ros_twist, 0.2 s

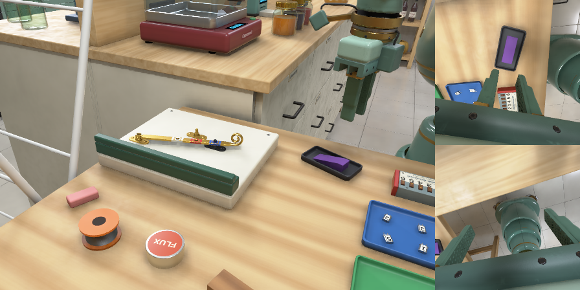R 411 22 261, 0 0 -100, 0 -100 0, 110. L 202 433 120, 1 0 -100, -25 -97 0, 28. Camera 123 1000 350, 45 -74 -50, -85 -53 2

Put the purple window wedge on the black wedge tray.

finished: true
